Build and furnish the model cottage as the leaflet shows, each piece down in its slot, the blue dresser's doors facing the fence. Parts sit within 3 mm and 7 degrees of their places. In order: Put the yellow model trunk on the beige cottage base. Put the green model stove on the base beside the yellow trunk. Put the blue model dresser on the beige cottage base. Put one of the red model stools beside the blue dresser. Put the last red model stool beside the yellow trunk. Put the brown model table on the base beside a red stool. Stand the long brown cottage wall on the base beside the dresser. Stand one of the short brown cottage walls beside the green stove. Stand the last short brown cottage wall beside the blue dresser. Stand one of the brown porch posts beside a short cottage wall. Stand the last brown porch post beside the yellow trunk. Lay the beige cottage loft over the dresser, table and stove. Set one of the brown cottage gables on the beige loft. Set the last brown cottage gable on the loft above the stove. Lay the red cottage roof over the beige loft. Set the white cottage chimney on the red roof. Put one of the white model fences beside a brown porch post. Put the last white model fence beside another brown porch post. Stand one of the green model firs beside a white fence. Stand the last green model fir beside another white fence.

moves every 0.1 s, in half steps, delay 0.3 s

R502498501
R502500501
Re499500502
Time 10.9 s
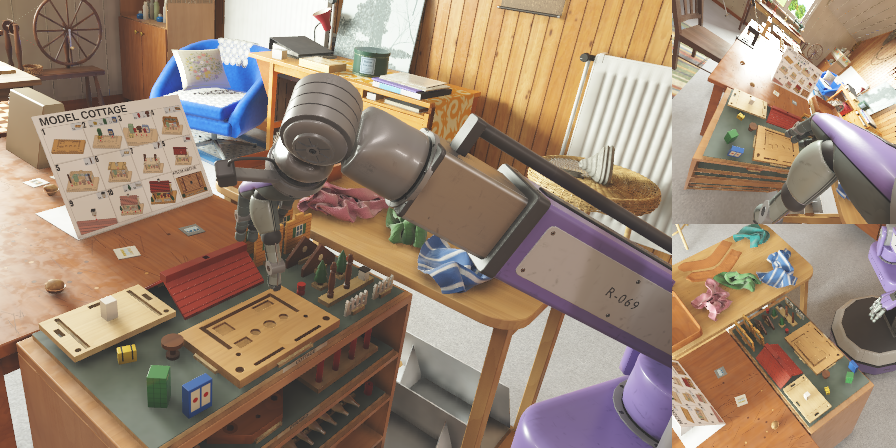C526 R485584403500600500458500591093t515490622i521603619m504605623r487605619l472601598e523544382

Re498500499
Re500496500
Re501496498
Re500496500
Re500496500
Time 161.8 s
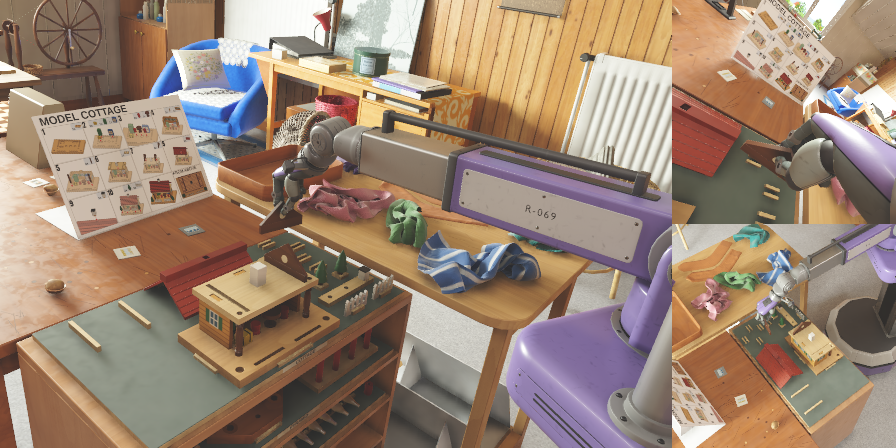C526 R485628533500600501441499581003t517549618i524567624m506567624r491531578l482532570e525578497

R457470407503564502500
R461472405503566499500
R467472404503566499500
R472470400503566499500
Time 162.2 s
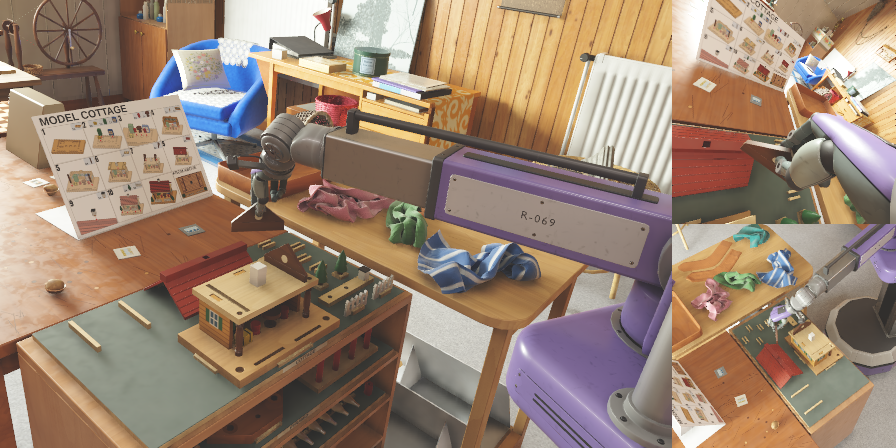C526 R473622515499600504480496598003t517549618i524567624m506567624r491531578l482532570e508573476

R478470398501564498500
R483472394501562496500
R489476393501556496500
R495484392499548497500
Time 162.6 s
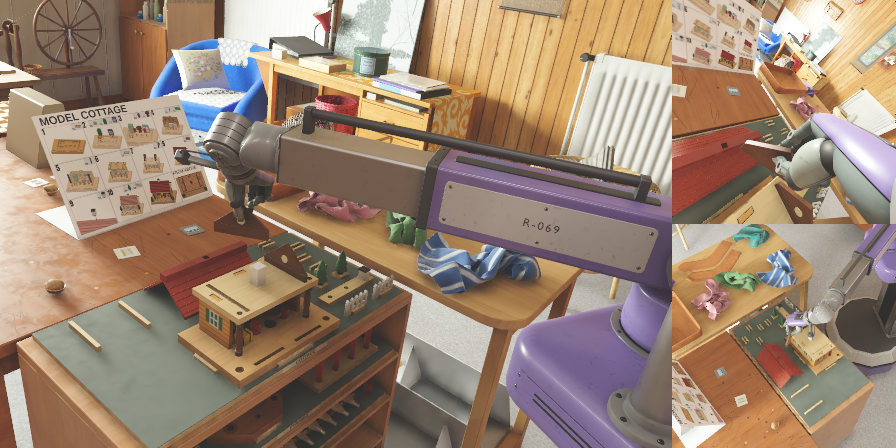C526 R467617495500600507524493597003t517549618i524567624m506567624r491531578l482532570e490569457

R500502401499538497500
R505520411499528497500
R507544434497516498500
R507558459
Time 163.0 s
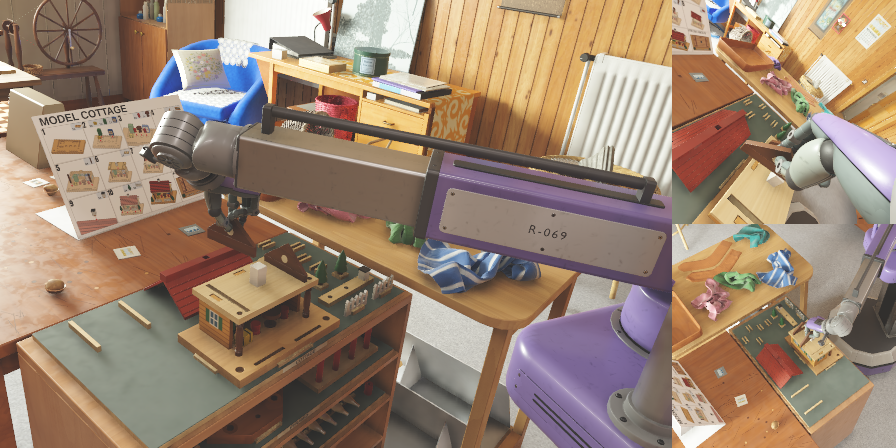C526 R465613474504600508557491582003t517549618i524567624m506567624r491531578l482532570e476566441

R505558482
R503546492
R501526498
hold
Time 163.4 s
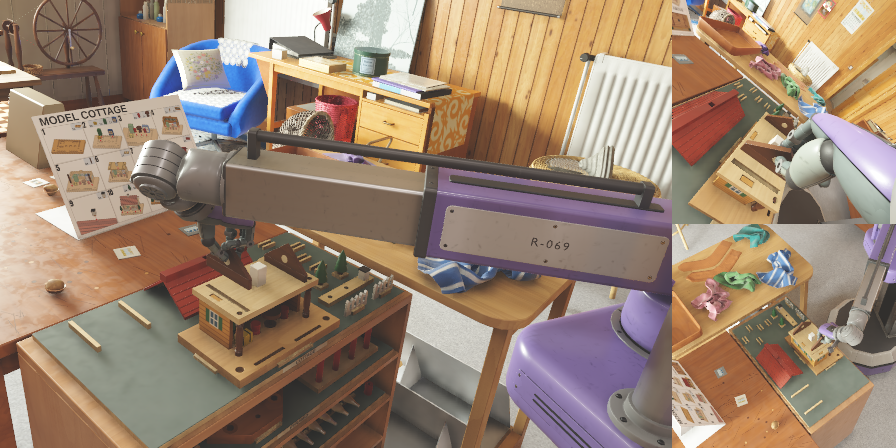C526 R465622463506600507565491576003t517549618i524567624m506567624r491531578l482532570e473572432

R502500501500500500500
hold
hold
hold
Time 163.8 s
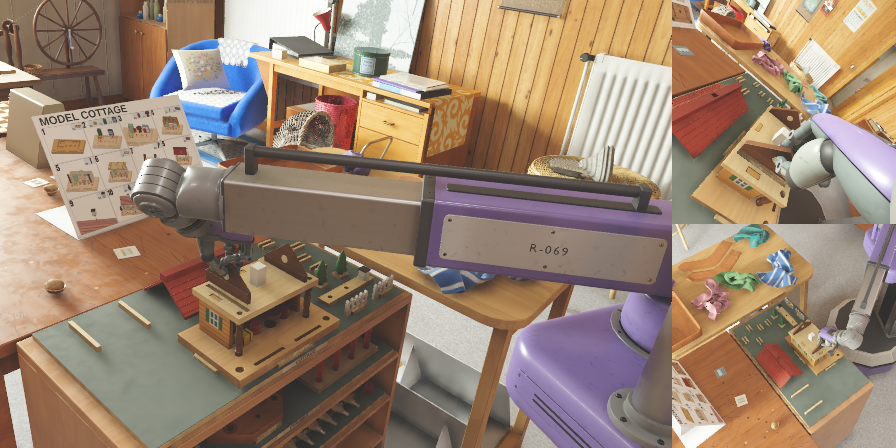C526 R465626462506600507565491576003t517549618i524567624m506567624r491531578l482532570e473577431

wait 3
R504504498499502502500
R504512498498504503500
R504512498498502503500
R503508499
R501508498
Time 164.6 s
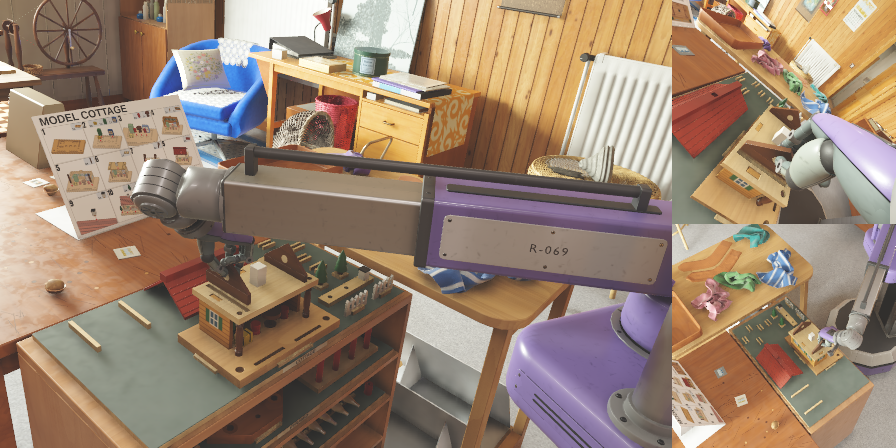C526 R465627462505600506565492575003t517549618i524567624m506567624r491531578l482532570e473578431

R500508500
R502508501
R502506501
hold
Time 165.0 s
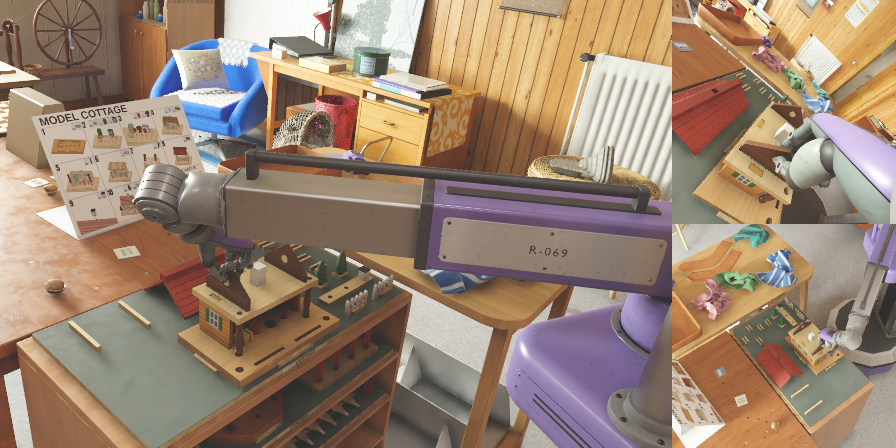C526 R465630462504600506566493575003t517549618i524567624m506567624r491531578l482532570e473579431

hold
R503498499
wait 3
Rt499499500i500497499m500498499
Rt499500500i499500500m499500500
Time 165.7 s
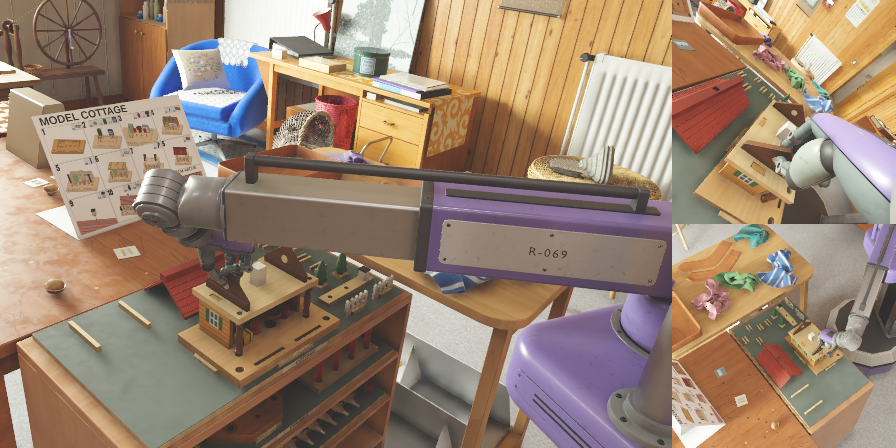C526 R465631462504600505566493575003t517549618i524567624m506567624r491531578l482532570e473581431

Rt500499500i500501500m500501500
Ri500502500
Rt501500499m500502500
Ri500502500
Rt500495500i500505500m500505500
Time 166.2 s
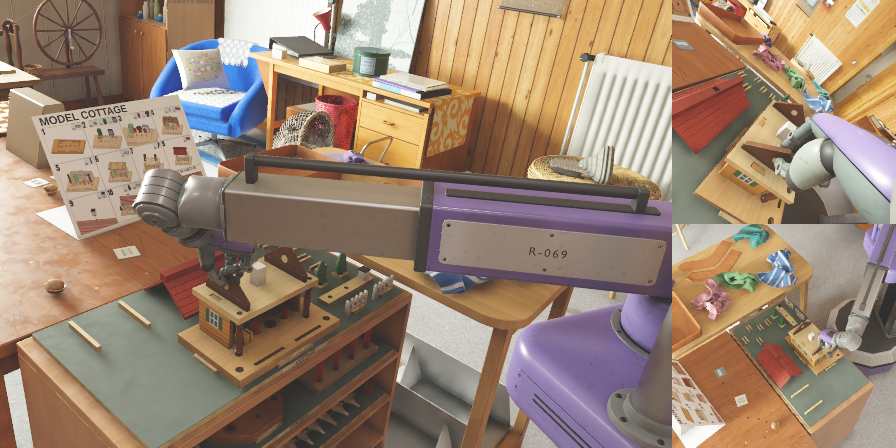C526 R465631462504600505566493575006t516547619i524568624m506568624r491531578l482532570e473581431

Rt499484502i500506499m500505499
Rt498483503i500503499m500502499
Rt499486503i500499500m500499499
Rt499492501i500497500m500497499
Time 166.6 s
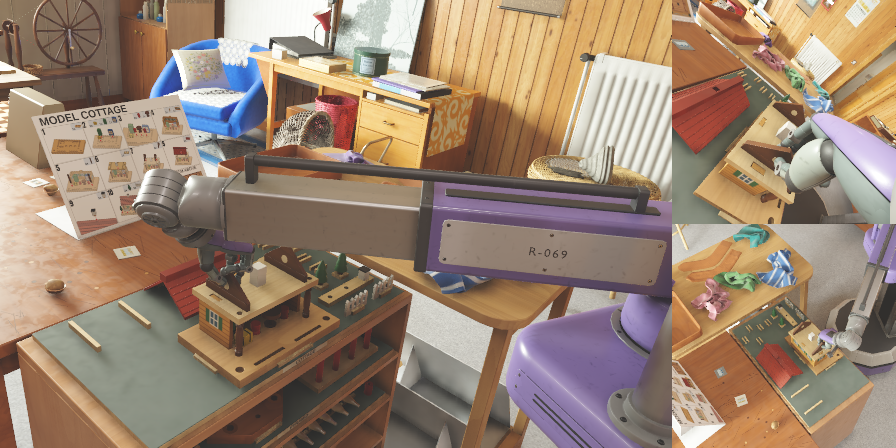C526 R465631462504600505566493575009t517546618i524570624m506570624r491531578l482532570e473581431

Rt500496501i500496500m500496499
hold
R503496502i500498500
R505484503t500499500
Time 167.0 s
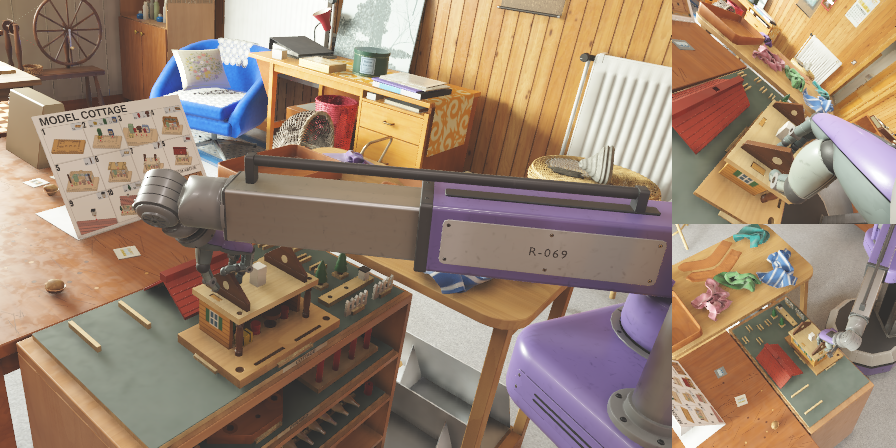C526 R465631462504600505566493575028t515529622i524572623m506572623r491531578l482532570e473581431

R505462503
R499444509
R494436523500498500500
R489450536498488499500
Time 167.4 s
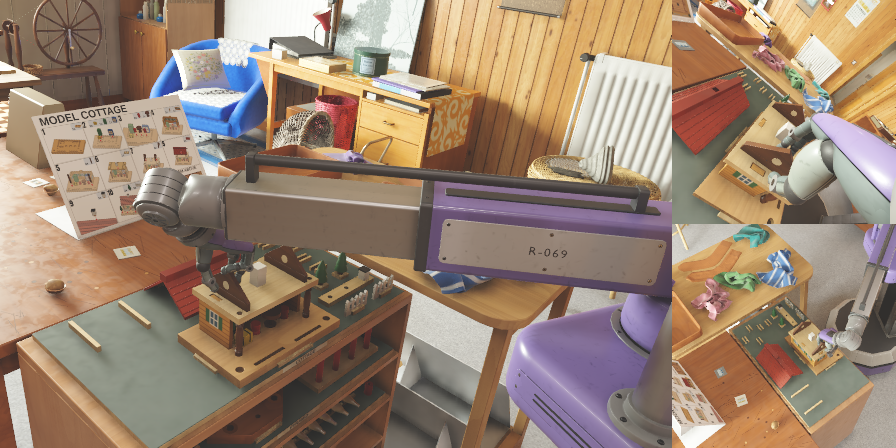C526 R466630462504600505566493575027t515527622i524569623m506569623r491531578l482532570e473580432

R485482546499474502500
R484508552499458502500
R482522558499446502500
R482524561499436502500
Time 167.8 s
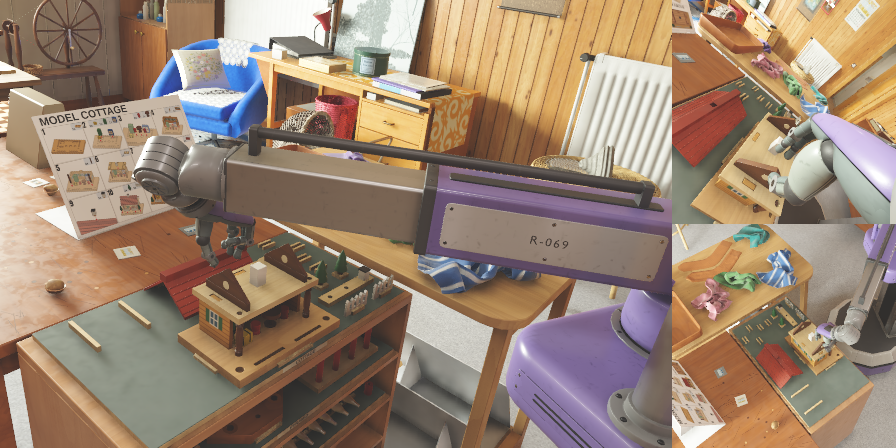C526 R464619466505600505564493577028t515526622i524569623m506569623r491531578l482532570e473571435

R482524561498430503500
R484524559498428503500
R483524556498426503500
R483524556499426502500
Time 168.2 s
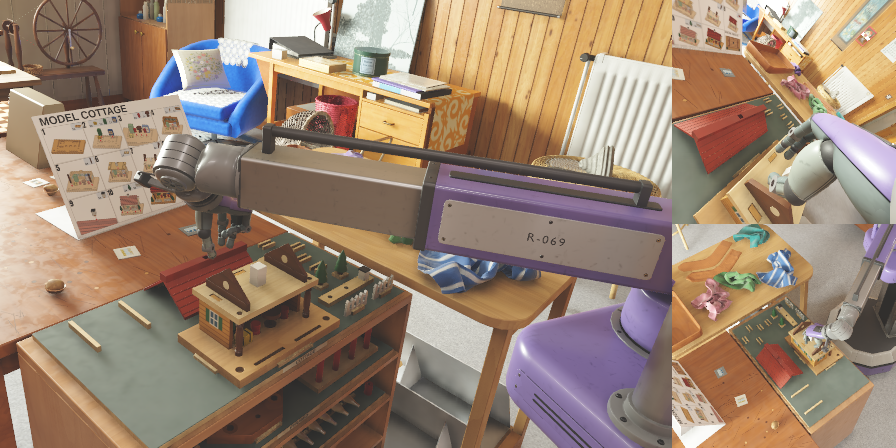C526 R460623477503600504534495594028t515526622i524569623m506569623r491531578l482532570e478573441

R482522558499426502500
R481524560497426501500
R482524561496428502500
R482524561498434503500
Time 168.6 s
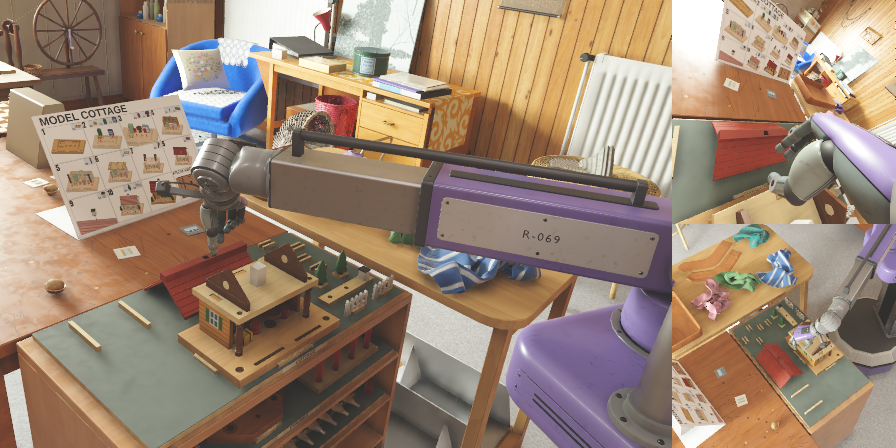C526 R456628489501600503485497599028t515526622i524569623m506569623r491531578l482532570e488577452

R482524558499444502500
R482528554499456502500
R485532546499472502500
R489536536499484502500
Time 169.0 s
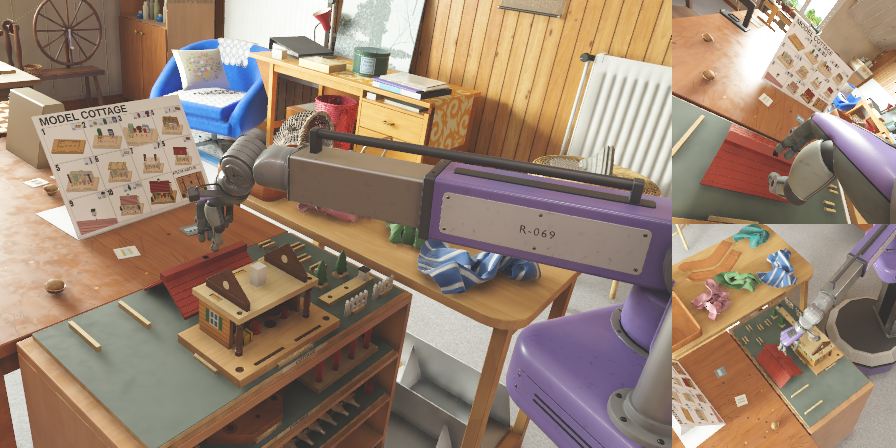C526 R452633500500600501441500581028t515526622i524569623m506569623r491531578l482532570e495580469

R495540525
R499530512
R501514503
hold
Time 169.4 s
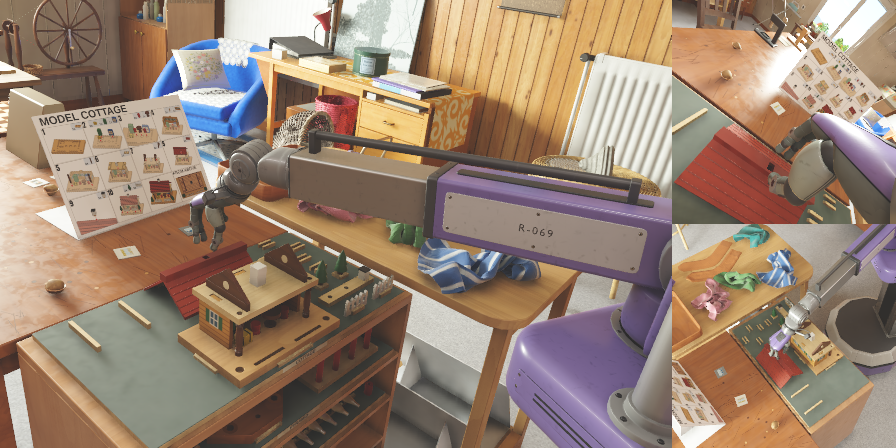C526 R449639510501600500424500565028t515526622i524569623m506569623r491531578l482532570e494586482

hold
hold
hold
hold
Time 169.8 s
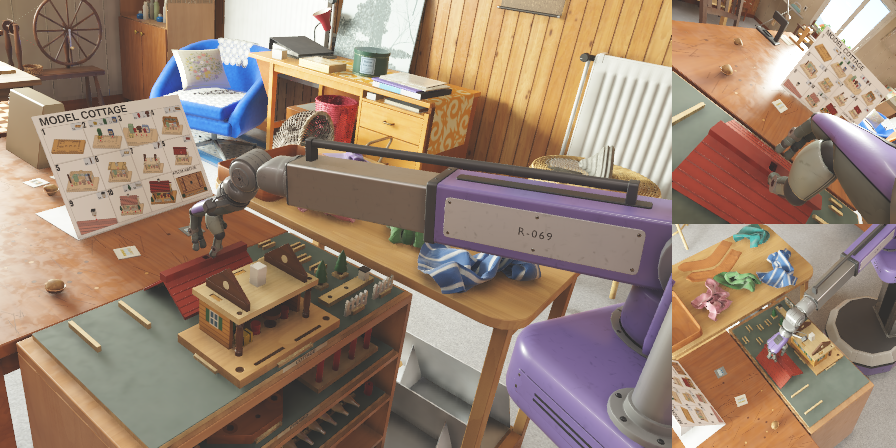C526 R448643512500600500424500565028t515526622i524569623m506569623r491531578l482532570e494590483

hold
R503502499t500501500i500499500m500499500
R503508499
R501518498
R500526500
R500526500
R503520499
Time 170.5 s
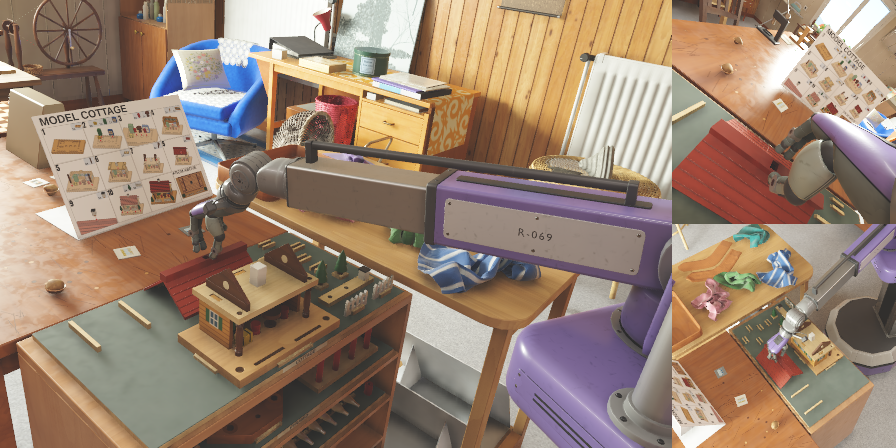C526 R449645512500600500424500565026t515527622i524568623m506568623r491531578l482532570e494591483

R504510498
R503502499
hold
hold
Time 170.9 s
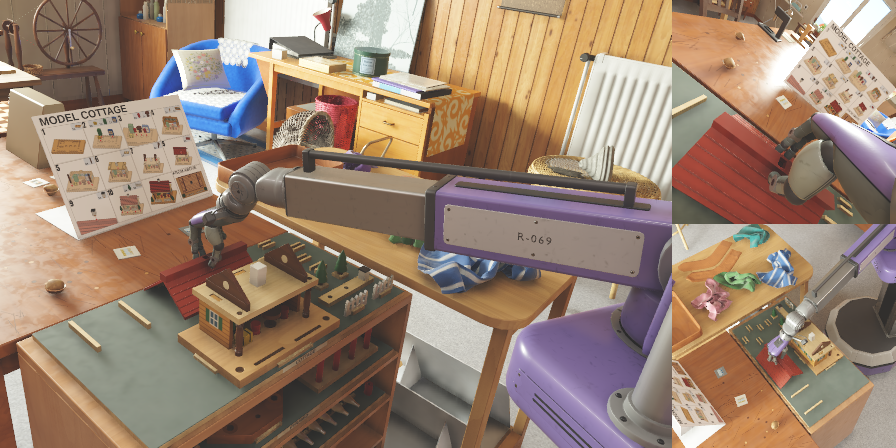C526 R448650512500600500424500565026t515527622i524568623m506568623r491531578l482532570e493595483

hold
R503498499t500503500i500495500m500497500
Rt500505500i500494499m500496500
Ri500493499m500496500
Rt500504500i500495499m500496500
Rt500499500i500501500m500496500
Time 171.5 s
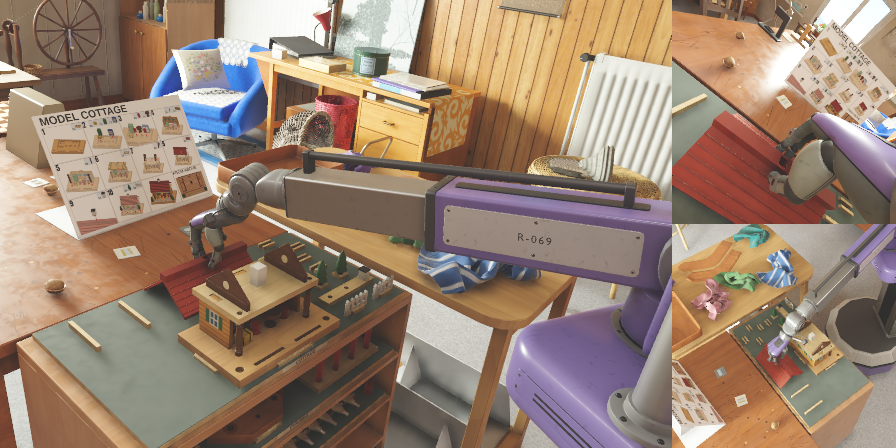C526 R448650512500600500424500565023t515528622i524566623m506567623r491531578l482532570e493596483

Rm500496500
Rt500507498i499498500m500498499r500500499l501500500
Rt501515495i499494499m500496498r500499496l501500497
Rt502521493i498491498m500493496l502499496
Rt502518493r500499496
R503484499i499491498m499491496r500499496l502499496
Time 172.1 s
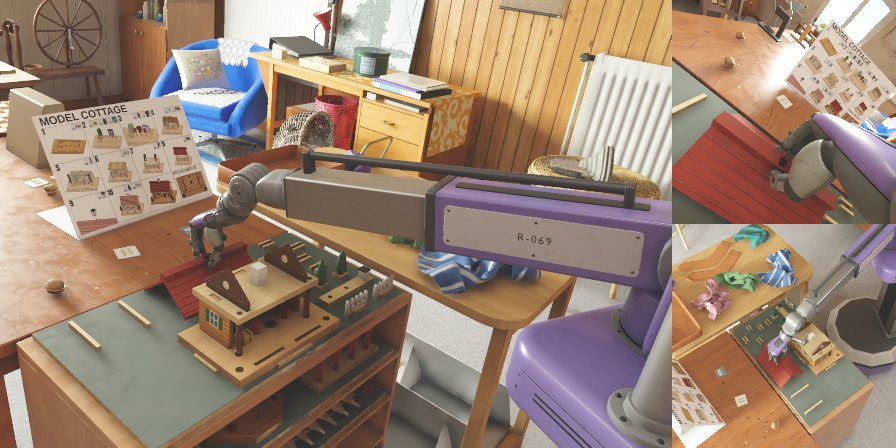C526 R448650512500600500424500565018t515530622i524564623m506562623r491531578l482532570e493596483

R503464499r500499496l501499496
R501434498r500499496
R501408498t501516494r500499496l501499496
R507386493r500499496
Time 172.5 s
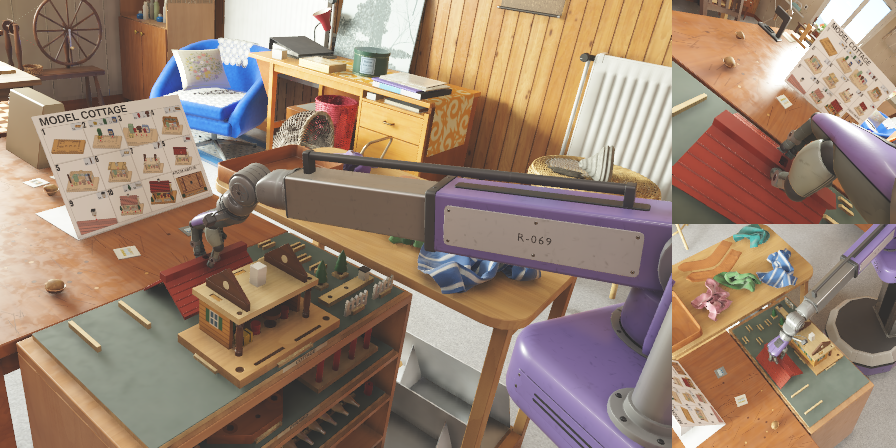C526 R448650512500600500424500565015t515533621i523563623m507563622r491530574l483531566e494595483

R520378482
R535382463r500499496l500501498
R550392445
R564406428r500500496
